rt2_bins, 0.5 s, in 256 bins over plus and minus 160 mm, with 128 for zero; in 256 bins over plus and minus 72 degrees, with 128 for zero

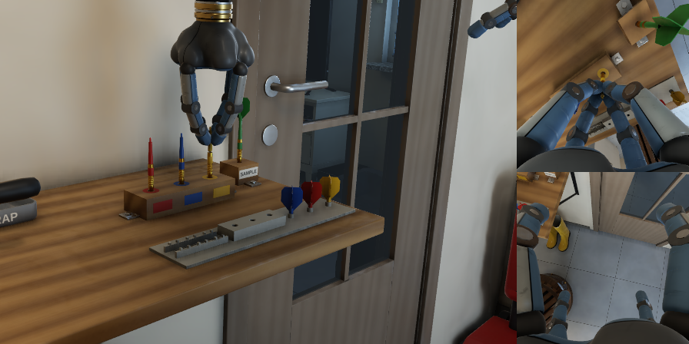R 591 -310 250, 56 31 -77, -5 -91 -41, 195, tips 0 -110 179, 109 0 179, 0 109 179, -109 0 179. L 760 178 112, 0 0 -100, 48 -88 0, 3, tips 0 11 180, 11 0 181, 0 -12 181, -11 0 181. Base. Camera -262 566 363, 87 -41 -28, -41 -91 4

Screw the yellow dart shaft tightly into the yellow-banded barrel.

0 128 128 128 128 128 128 0 128 128 128 128 128 128 128 128 128 128 128 128 128 128 124 128 128 80 255 128 115 117 108 128 110 128 148 111 149 128 111 128 128 128
